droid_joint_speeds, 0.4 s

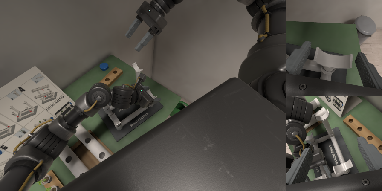R joints 96 63 -78 115 -59 31 -106, 480 -234 361, 7 73 -68, 99 -11 -1, 78. L joints 47 -7 -72 93 -51 -37 -116, 369 -259 118, 7 -76 -65, -100 -9 0, 78. Torso joints 833. Base. Head -33 59. Camera 107 -37 663, 44 -28 -85, -54 -84 0

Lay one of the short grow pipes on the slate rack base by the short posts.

[0.00, 0.00, 0.00, 0.00, 0.00, 0.00, 0.00, 0.29, 0.16, 0.21, 0.15, 0.54, -0.47, 0.03, 0.54, 0.33, 0.000, 0.000, 0.000, 0.000, 0.00, 0.00]
